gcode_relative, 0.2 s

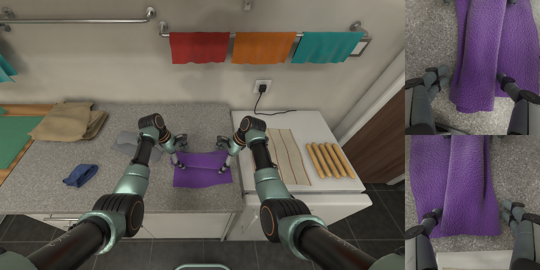R 569 -79 173, 0 44 -90, 100 0 0, 112, tips 0 -65 146, 12 63 147, -12 63 147. L 578 85 174, -1 -42 -91, -100 1 1, 88, tips 0 53 146, 12 -52 147, -12 -52 147. Base. Head 0 50. Camera 132 0 868, 64 0 -77, 0 -100 0

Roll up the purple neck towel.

T1 G91 G1 X-0.4 Y0.1 Z0.0 A0.0 B0.0 C0.0 S93.3
T1 M100 (thumb) 0.0 11.0 0.2
T1 M100 (index) 0.0 -9.9 0.1
T1 M100 (middle) 0.0 -10.2 0.1
T2 G91 G1 X-1.7 Y0.0 Z-0.1 A0.0 B0.0 C0.0 S69.2
T2 M100 (thumb) 0.0 -11.7 0.0
T2 M100 (index) 0.0 10.9 0.0
T2 M100 (middle) 0.0 10.4 0.0
